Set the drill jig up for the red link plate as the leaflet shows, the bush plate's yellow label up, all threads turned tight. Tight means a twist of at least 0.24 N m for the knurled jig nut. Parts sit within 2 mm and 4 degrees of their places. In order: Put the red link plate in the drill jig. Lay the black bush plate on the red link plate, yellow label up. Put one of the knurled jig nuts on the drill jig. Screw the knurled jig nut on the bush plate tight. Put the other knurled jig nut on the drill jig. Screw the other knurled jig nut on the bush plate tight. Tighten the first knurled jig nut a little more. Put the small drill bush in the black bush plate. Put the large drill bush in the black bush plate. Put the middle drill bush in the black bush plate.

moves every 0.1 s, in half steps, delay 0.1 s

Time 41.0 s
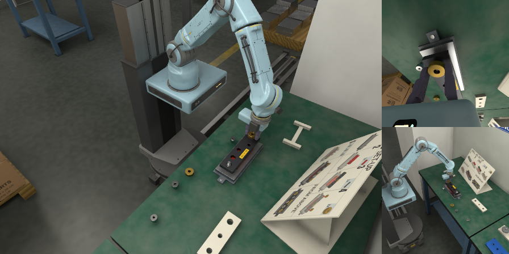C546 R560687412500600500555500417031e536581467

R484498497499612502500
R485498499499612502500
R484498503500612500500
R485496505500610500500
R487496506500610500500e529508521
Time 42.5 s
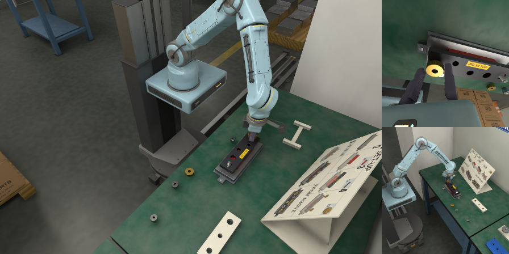C546 R558687410499600501500501400041e541583469

R516500503500392500500
R516500508502392501500
R514500509502392501500
R511500512501392498500e464492483
R509500516501392498500e464492483
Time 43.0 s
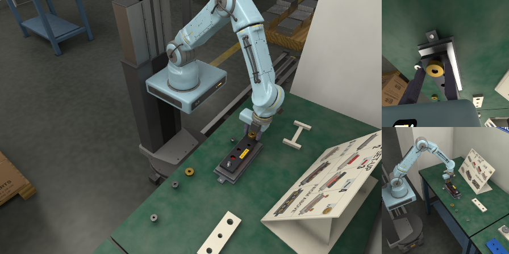C546 R562687413499600500586500449041e533581465

R505500517502392501500e467492486
R502500518502392501500
R498500516500392500500
R494500517500390500500
R492500516500392500500
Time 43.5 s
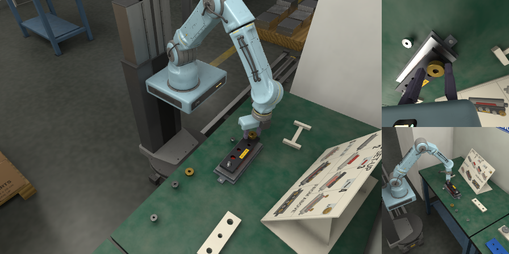C546 R562687417500600499592501539041e526579462

R489500513502394501500
R488500511503392499500
R485502507503392499500
R482500504500392500500
R483500500500392500500
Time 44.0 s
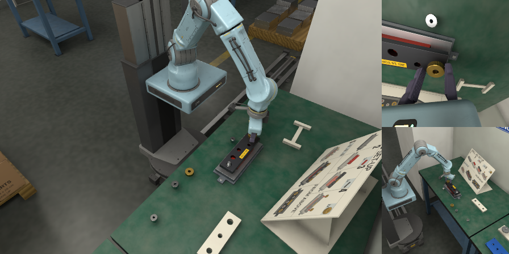C546 R559687420501600500513500599041e515579458

R482500498501390498500
R484500492501392498500
R487500489500396500500
R491500488502398501500e461520471
R496500486502398501500e464524470
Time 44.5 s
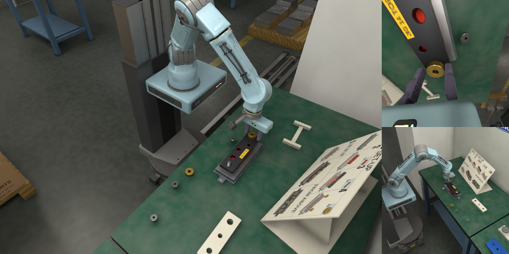C546 R554687418501600500416500555041e502582450

R499502485500414500460
R501500492500452500500
R501500498
hold
hold
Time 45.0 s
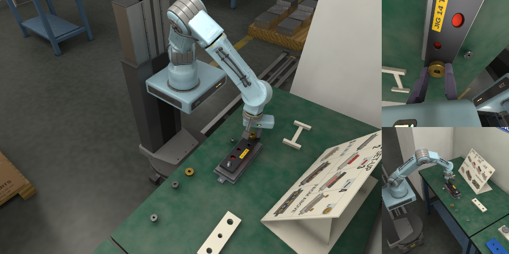C546 R554687416500600500402500517030e499585447

hold
hold
hold
R502500505500544500500
R505500510500588500500
R507500511498602499500
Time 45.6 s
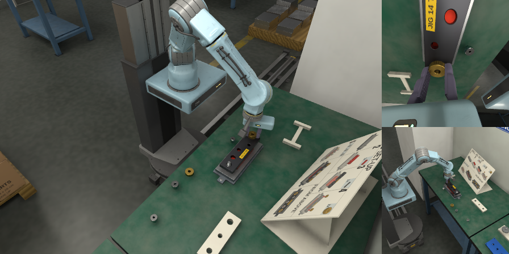C546 R554687416500600501408500540029e500584448

R509500510498602499500
R512500508500604500500
R513500505498608499500
R514500503497608501500
R515500499499608502500
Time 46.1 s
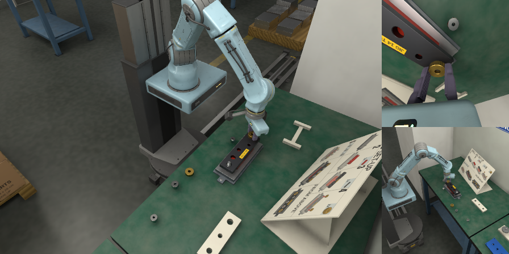C546 R558687419501600500494500600029e512579456

R514500496497610501500
R513500494497608501500
R512500491497610501500
R510500489497608501500e534502512
R507500486499608502500
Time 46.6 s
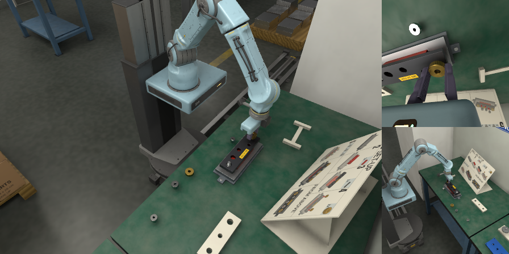C546 R561687417500600499577500563029e521579460

R505500485499608502500
R501500485497608501500
R499500485497608501500
R495500485499610502500
R492500487499608502500
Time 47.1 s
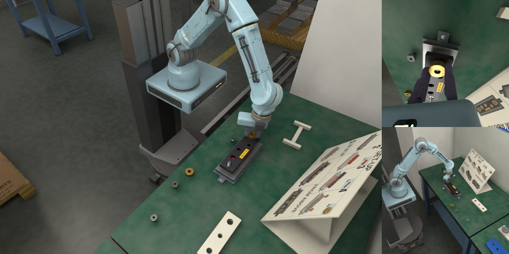C546 R561687414500600500590500456029e531580465

R489500488499608502500
R487500489499608502500
R486500493499610502500
R485500495499608502500
R484500498499608502500e528508516
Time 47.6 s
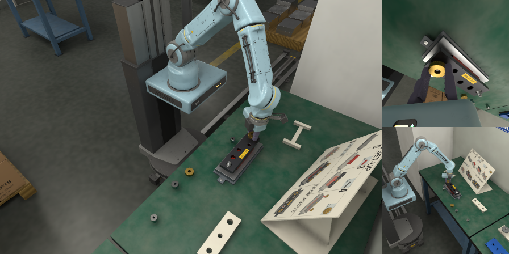C546 R559687412500600500517500401029e538582468

R485500501499608502500e528508518
R486500504499608502500e532510522
R487498506499604502512e534510523
R490498505499572502500
R495500502501528503500
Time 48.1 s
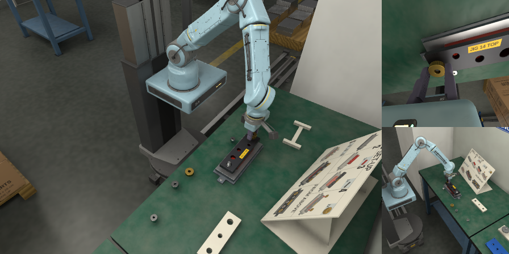C546 R555687412501600500425501434039e547584474

hold
R500500500500496500500
R502500494500462500500
R505500487500418500500
R511500487500396500500
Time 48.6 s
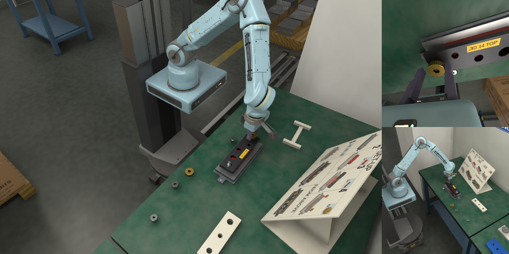C546 R556687411500600501446500416041e545584472

R515500495502392501500
R518500498502392501500
R517500500501392498500
R517500506501392498500
R516500508502390501500
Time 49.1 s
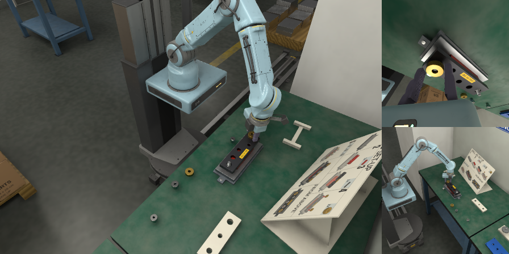C546 R560687411500600500546500411041e537582467

R513500511502392501500
R510500514500394500500e466492484
R507500515500392500500e465492485
R505500517502390501500
R502502518502392501500
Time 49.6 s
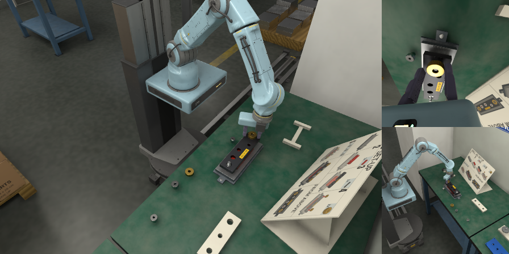C546 R563687415499600499600501495041e529580463

R498500518501394498500
R494500517501392498500
R491500514500390500500
R487500512502392501500
R486500510502394501500
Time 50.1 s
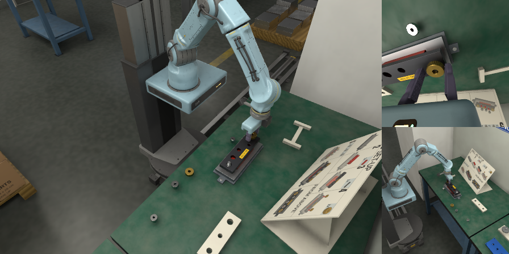C546 R561687419500600499555501583041e519579459

R483500507500392500500
R484500503501392498500
R482500498501390498500
R482500496500392500500
R486500493500396500500e457514472
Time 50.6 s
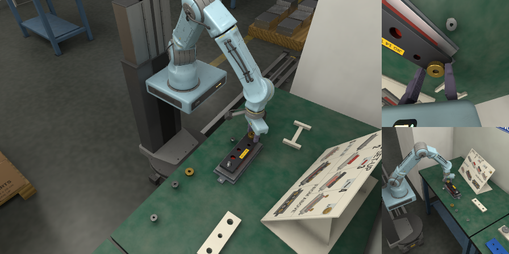C546 R556687419501600499457501590041e508580454

R487500489502394501500
R491502484502396501500
R499502485500398500460
R502500488501426498500
R502500494501466498500
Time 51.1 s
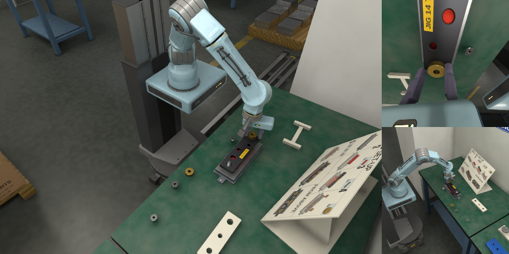C546 R554687416500600500403500525035e500584448

hold
hold
hold
R505500504500546500500
R507500509500590500500
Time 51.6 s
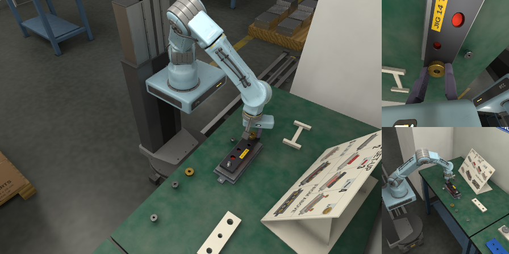C546 R554687416501600501402501521031e499585447

R509500510498604499500
R510500508497604501500
R513500505499608502500
R514500503498612499500
R515500501498612499500
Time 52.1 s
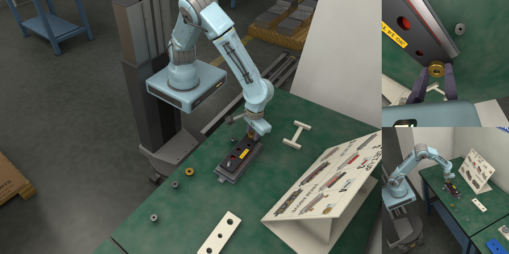C546 R557688419501600500472500596031e510580454

R516500497499614502500e538496520
R515500495497612501500
R512500491497610501500
R510500489498612499500
R508500488497612501500
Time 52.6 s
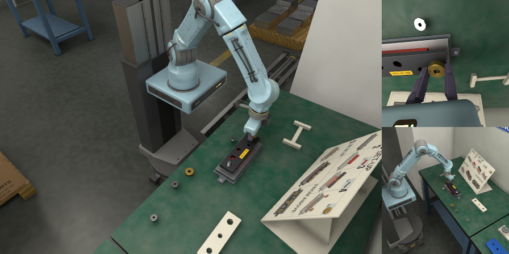C546 R560688418500600500561500579031e518579458

R505500485497612501500
R503500484497610501500
R499500485499610502500
R497500484499610502500
R495500485499610502500
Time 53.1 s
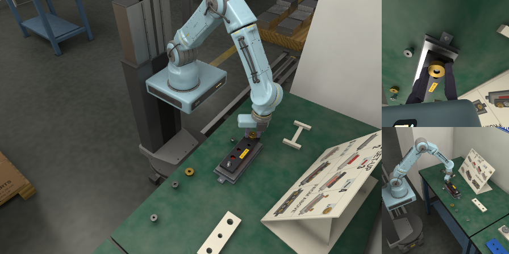C546 R562688414500600500597500476031e530580464

R492500487499610502500e530506513
R489498490499608504500e528504512
R488498492499608502500e531506515
R487498495499608502500e532506518
R486498497499608502500
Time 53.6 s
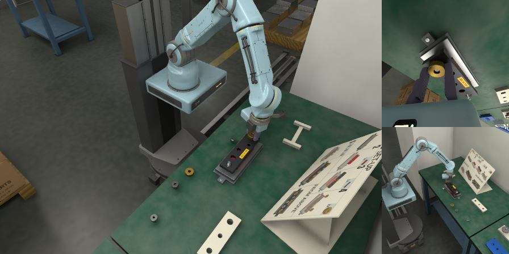C546 R559688411500600500537500407031e536581467

R485498501500608500500
R486498504500608500500
R487498506499608502500
R489498507499606502510
R494498506500572500500
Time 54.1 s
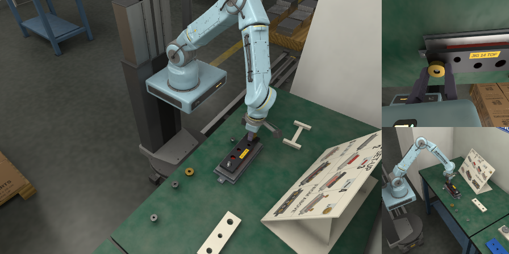C546 R555688412500600501432501427033e547584473

R497500503500528500500
hold
R500500500499496502500
R502500494500460500500
R507500487500418500500
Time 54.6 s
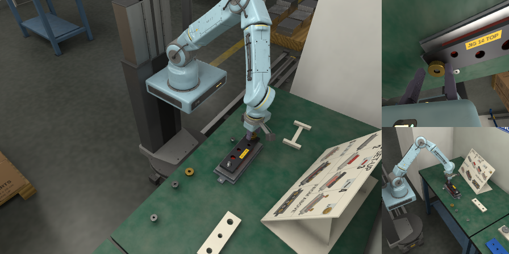C546 R555688412500600501431501427041e547584473

R511500487500396500500
R515500493502390501500
R516500497503392499500e464492477
R516500502503392499500e463492478
R516500503500392500500
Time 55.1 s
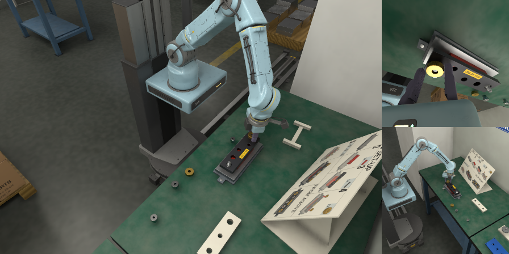C546 R559688410499600501526501403041e538582467

R518500509500390500500
R515500512502392501500
R510500514502392501500
R507500515501392498500
R505500517501392498500
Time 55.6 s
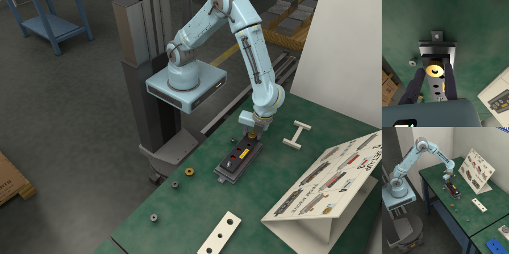C546 R563688414499600499597500474041e531581464

R500500517502394501500
R498502518502392501500
R494500517500390500500
R491500514500392500500
R487500512500392500500e456498480
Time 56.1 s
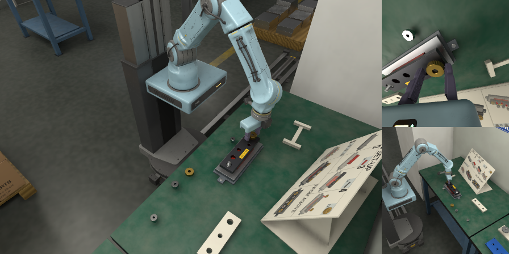C546 R561688418500600499572501570041e522579460

R484500509501392498500
R483500507503392499500
R484500503502392501500
R484500498500392500500
R482500496501392498500
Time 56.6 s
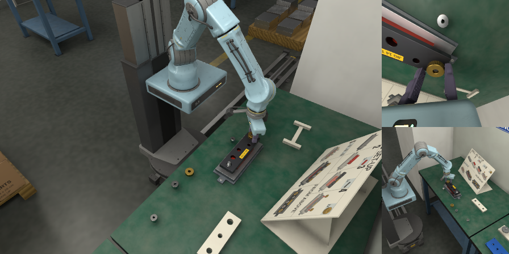C546 R557688419500600500486501599041e512579456

R486500493500392500500
R487500489500394500500
R492500487502396501500
R497502484502398501460
R502502488501426498500
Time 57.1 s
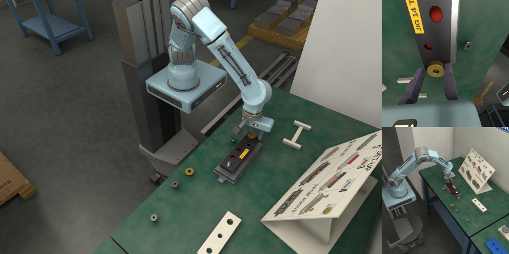C546 R554688416500600500405500532041e501584448

R502500494501466498500
hold
hold
hold
hold
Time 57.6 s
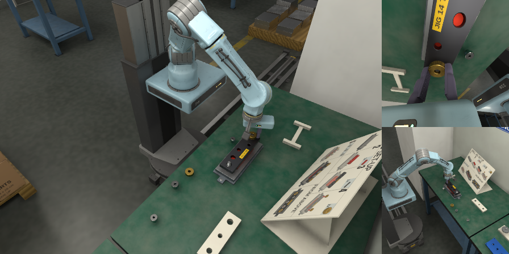C546 R554688416501600501401501517029e499585447

hold
R503500503500546500500
R506500508500590500500e524486517
R509500510499604502500e529484521
R510500508499606502500
R513500507499608502500
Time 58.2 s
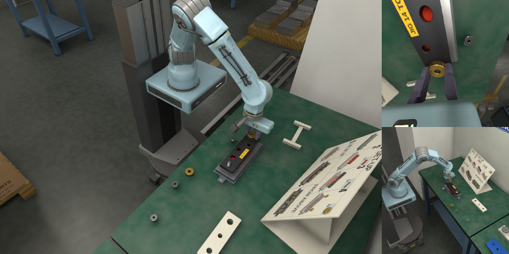C546 R555688418501600501429500571029e503583450

R513500505499610502500
R515500501497612501500
R515500499499614502500
R514500496499612502500
R513500494499610502500
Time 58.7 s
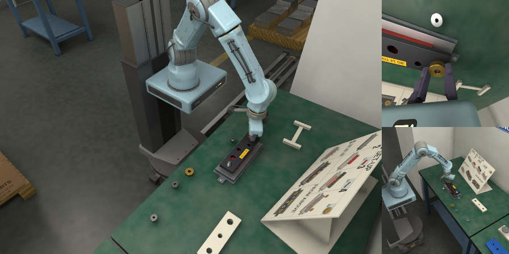C546 R559688418501600500535500594029e516579457

R512500491497610501500
R510500489497612501500
R507500486497610501500
R505500485499610502500e533504514
R501500485499608502500e531506513
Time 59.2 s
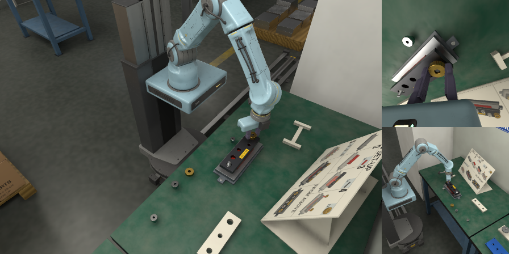C546 R562688416500600500596500526029e524580461

R499500485499608502500e533506514
R496500486499608504500e533506514
R494500487499608504500
R491500488499608502500
R489500490499608502500
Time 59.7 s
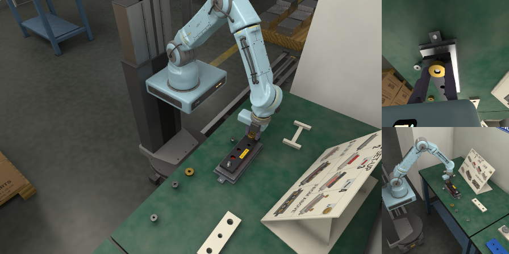C546 R560688412500600500564500423029e534581465

R487498493499608502500
R487498495499610502500
R486498497499608502500
R487498502499608502500
R488498504499608502500
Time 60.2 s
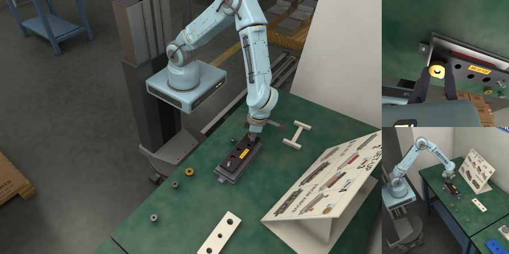C546 R557688412500600501467501406029e543583471

R489498507499606502500
R492498504499572502500e520504516
R497498501499528502500
R499498497
hold
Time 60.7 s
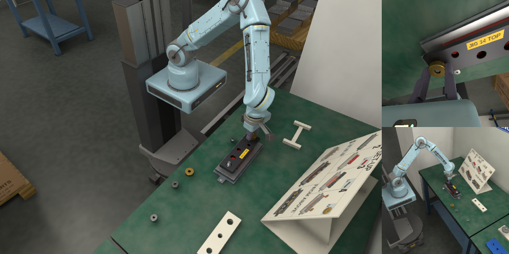C546 R555688413500600501423501436029e547584474

R499498497499498502512
hold
hold
hold
hold
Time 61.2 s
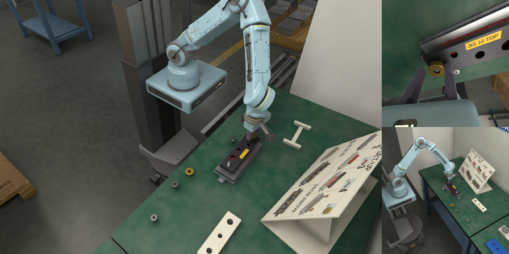C546 R555688412500600501423500436041e547585474

R498488499
R497474497500498500504
R484474492501484498500
R466484484500464500500
R449492476500438500500
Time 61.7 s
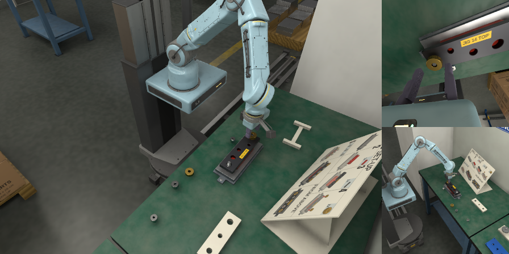C546 R551683410500600501433500426045e543582473

R440498472500414500500
R436504471503402499500
R440506472503398499500
R446506472500398500500
R447506475500396500500
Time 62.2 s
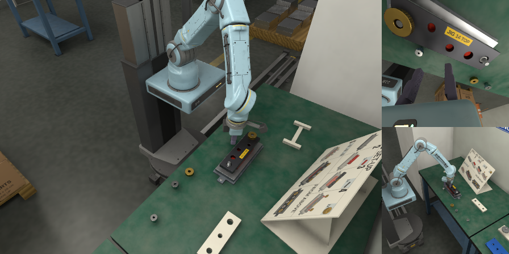C546 R535684403499600500517500401045e526579463

R449508476500396500500
R449508476502398501500
R449508478502398501500
R449510478501398498500
R447512475501398498500
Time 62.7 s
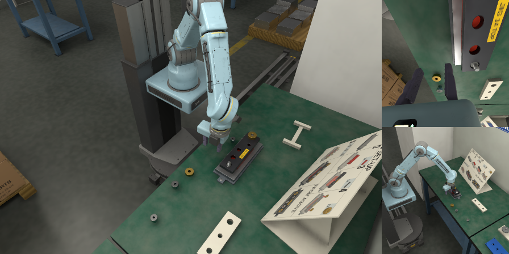C546 R522686397499600500587501451045e513579456

R445512474500398500500e429512473
R442514473500400500500
R438518472500404500500
R447520475500422500500
R460520482500446500500
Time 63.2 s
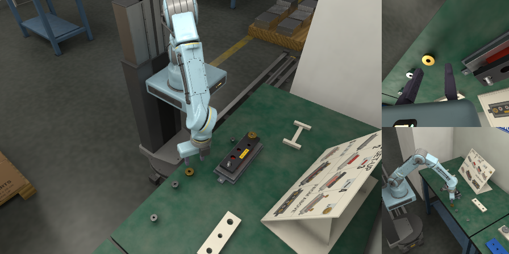C546 R505691389500600499589501546045e491584447

R476514489500470500500
R491508497
hold
R500500500
hold
hold
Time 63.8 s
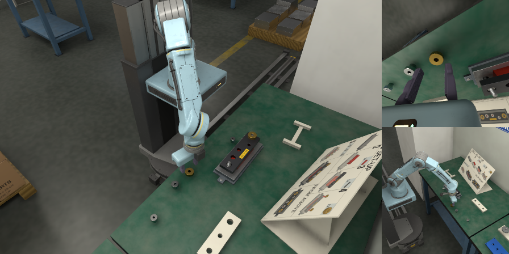C546 R502693387500600499582501558045e488586446

R497512501
R496524501
R496530499
R498532499
R498528499
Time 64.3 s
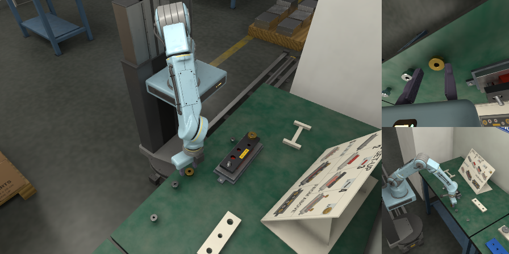C546 R501698387500600499582501558045e488588444

R496520499
hold
hold
R498500499500500500460
R498500499500500500460
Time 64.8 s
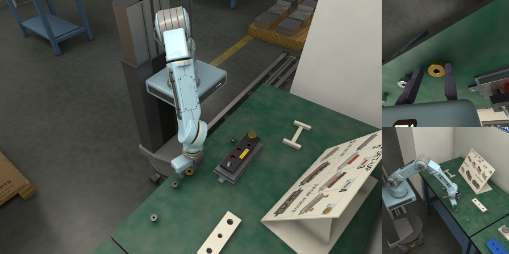C546 R501701387500600499582501557045e488591441

R500500500500500500460
R502500501500500500464
hold
hold
R500500500
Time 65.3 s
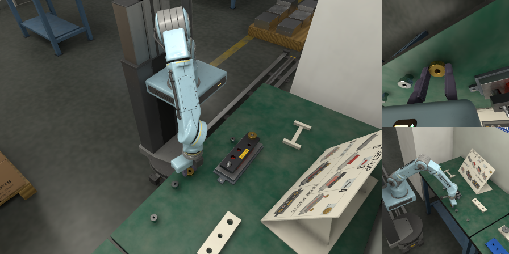C546 R501701387500600499582501557029e488591441

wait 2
R503486499500490500500
R509470499500476500500
R520462498500452500500
R529462497500430500500
R533464497501414498500
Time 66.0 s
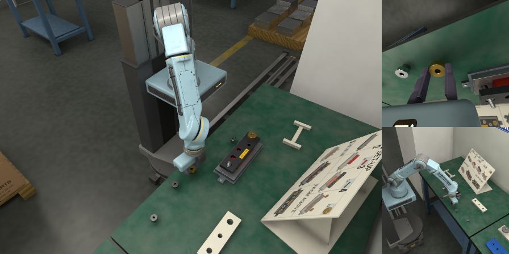C546 R504695387500600499563501577029e487588444

R535468497501406498500
R535472497500404500500
R533474497500404500500
R532474499500404500500
R532476499501404498500
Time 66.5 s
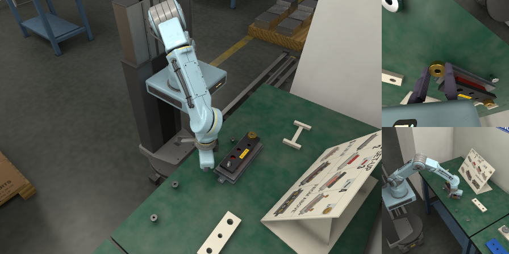C546 R513687386501600499479501598029e483587445

R535476497503402499500e484510492
R536476496502404501500e486512491
R539474497500408500500
R541476498501414498500
R537484498501430498500
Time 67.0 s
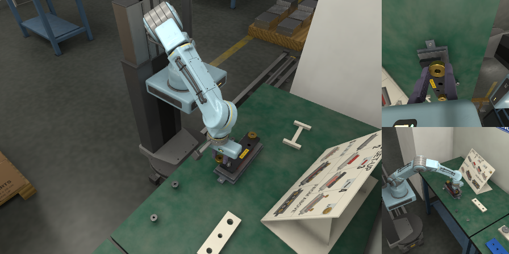C546 R522681386500600500414500551029e481589443

R531492496500450500500
R518504498500474500500
R506514500
R500512500
R500506500
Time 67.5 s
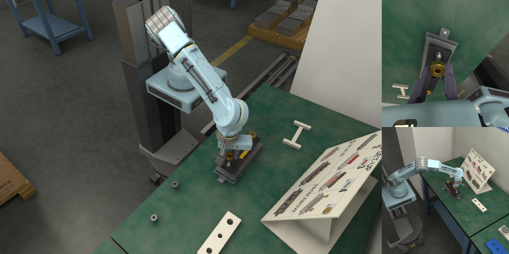C546 R528680385501600501401501514029e482592441

R500504500
hold
R500502500
hold
hold
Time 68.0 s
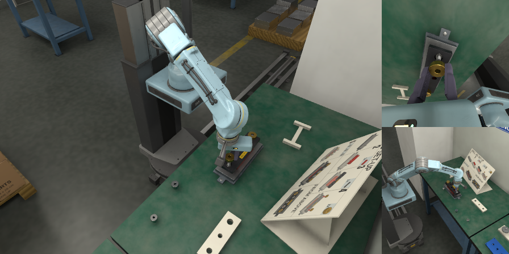C546 R528681385501600501401501514029e482592441

hold
hold
R501510498
R501522496
R501526496
R501522498
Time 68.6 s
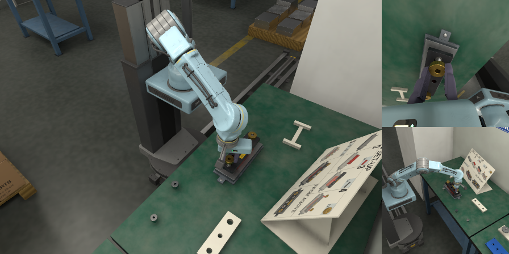C546 R529684385501600501401501514029e483594439

R500512500
hold
hold
R502502505500542500500
R505502510500584500500
